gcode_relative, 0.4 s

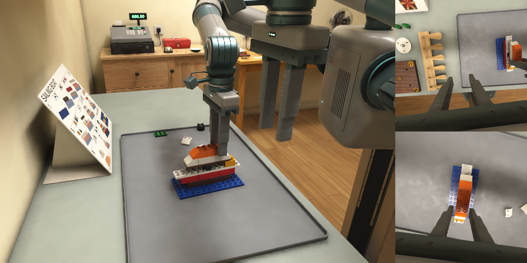R 456 94 917, 0 0 -100, 37 -93 0, 43. L 372 350 1093, 0 0 -100, 37 -93 0, 43. Camera 487 804 1295, 3 -91 -42, -100 -4 0

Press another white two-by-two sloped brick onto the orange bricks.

T1 G91 G1 X17.8 Y-39.2 Z42.5 A-0.1 B0.1 C8.2 S42.7
T2 G91 G1 X0.0 Y-0.2 Z0.0
